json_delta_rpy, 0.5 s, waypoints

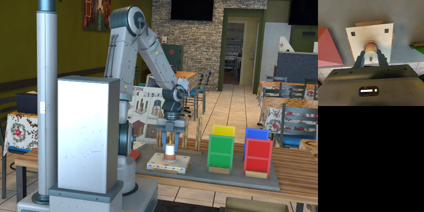R 404 -126 86, 1 0 -100, -2 -100 0, 36. Base. Camera -994 -339 504, 97 18 -17, 20 -98 5

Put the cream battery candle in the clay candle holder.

{"arm": {"position": {"x": 0.4, "y": 0.2, "z": -9.1}, "grip": 0.29}}
